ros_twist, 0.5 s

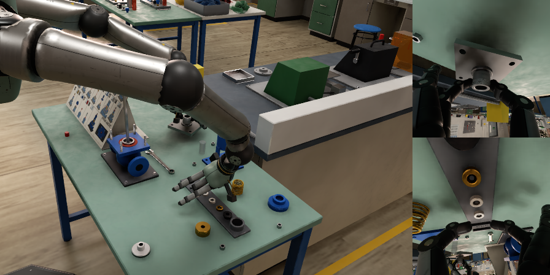R 572 -274 34, -6 50 -87, -100 1 8, 30, tips 0 -25 129, 23 102 129, 0 23 131, -23 103 129. L 729 99 76, 43 34 -84, -62 78 0, 25, tips 0 22 144, 23 -80 145, 0 -21 146, -23 -80 145. Base. Camera -8 -1040 778, 51 70 -50, 83 -56 7

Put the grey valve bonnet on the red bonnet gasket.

right_twist: {linear: {x: 0.000, y: 0.000, z: 0.000}, angular: {x: 0.00, y: 0.00, z: 0.00}}
right_gripper: {position: 0.029}
right_thumb: {thumb_x: 0.000, thumb_y: 0.000, thumb_z: 0.000}
right_index: {index_x: 0.000, index_y: 0.000, index_z: 0.000}
right_middle: {middle_x: 0.000, middle_y: 0.000, middle_z: 0.000}
right_ring: {ring_x: 0.000, ring_y: 0.000, ring_z: 0.000}
left_twist: {linear: {x: -0.064, y: 0.000, z: 0.133}, angular: {x: -0.02, y: 0.01, z: -0.20}}
left_gripper: {position: 0.011}
left_thumb: {thumb_x: 0.000, thumb_y: 0.000, thumb_z: 0.000}
left_index: {index_x: 0.000, index_y: 0.000, index_z: 0.000}
left_middle: {middle_x: 0.000, middle_y: 0.000, middle_z: 0.000}
left_ring: {ring_x: 0.000, ring_y: 0.000, ring_z: 0.000}
cmd_vel: {linear: {x: 0.000, y: 0.000}, angular: {z: 0.000}}
